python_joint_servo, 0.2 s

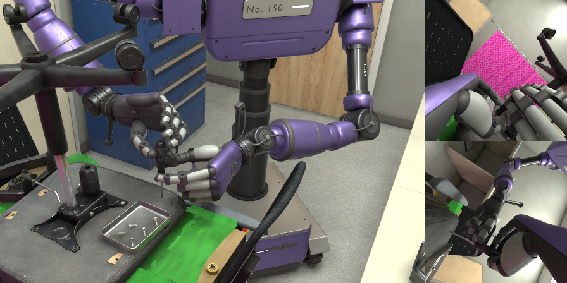R joints 7 112 -60 138 -102 -59 84, 551 -504 904, 100 -5 -7, 6 99 13, 25, tips 26 55 217, 37 105 220, 7 109 219, -22 101 213, -48 105 191. L joints 45 -5 -75 88 -7 -22 128, 559 -498 833, -21 -97 -10, -98 21 0, 26, tips 26 -45 218, 34 -118 220, 6 -77 130, -17 -70 116, -37 -68 104. Torso joints 328. Camera 1647 -705 1605, -81 26 -52, 29 96 2
right.servo_j([0.123, 1.960, -1.053, 2.417, -1.782, -1.034, 1.462])
right.gripper.move(0.025)
right.move_thumb(0.026, 0.055, 0.217)
right.move_index(0.037, 0.105, 0.220)
right.move_middle(0.007, 0.109, 0.219)
right.move_ring(-0.022, 0.101, 0.213)
right.move_little(-0.048, 0.105, 0.191)
left.servo_j([0.778, -0.093, -1.303, 1.536, -0.123, -0.382, 2.226])
left.gripper.move(0.026)
left.move_thumb(0.026, -0.045, 0.218)
left.move_index(0.034, -0.118, 0.220)
left.move_middle(0.006, -0.077, 0.130)
left.move_ring(-0.017, -0.070, 0.116)
left.move_little(-0.037, -0.068, 0.104)
torso.move(0.328)

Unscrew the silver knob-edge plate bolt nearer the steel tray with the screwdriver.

right.servo_j([0.123, 1.960, -1.054, 2.417, -1.782, -1.035, 1.461])
right.gripper.move(0.011)
right.move_thumb(0.027, 0.082, 0.209)
right.move_index(0.035, 0.084, 0.213)
right.move_middle(0.008, 0.101, 0.216)
left.gripper.move(0.023)
left.move_thumb(0.026, -0.049, 0.218)
left.move_index(0.033, -0.118, 0.220)
left.move_ring(-0.018, -0.071, 0.116)
left.move_little(-0.037, -0.069, 0.104)
